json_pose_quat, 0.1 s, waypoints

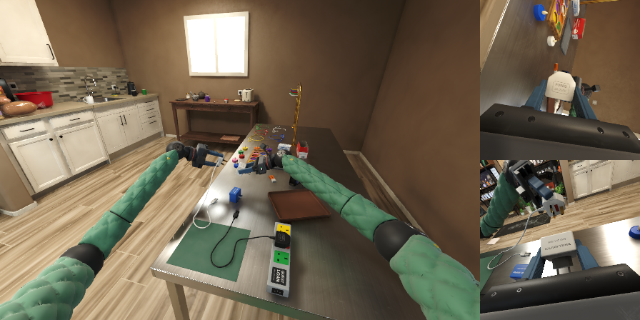R 980 171 100, -3 94 -35, 100 0 -7, 54. L 978 290 140, 46 -81 -37, 2 -40 92, 49. Camera 156 22 549, 89 17 -43, 19 -98 0
{"right": {"position": [0.980, 0.171, 0.100], "rotation": [0.425, -0.595, -0.566, -0.382], "gripper": 0.054}, "left": {"position": [0.978, 0.290, 0.140], "rotation": [0.530, 0.815, 0.136, 0.192], "gripper": 0.049}}

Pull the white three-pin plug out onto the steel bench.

{"right": {"position": [0.965, 0.132, 0.098], "rotation": [0.417, -0.596, -0.579, -0.369], "gripper": 0.045}, "left": {"position": [0.973, 0.282, 0.131], "rotation": [0.509, 0.826, 0.035, 0.240], "gripper": 0.039}}
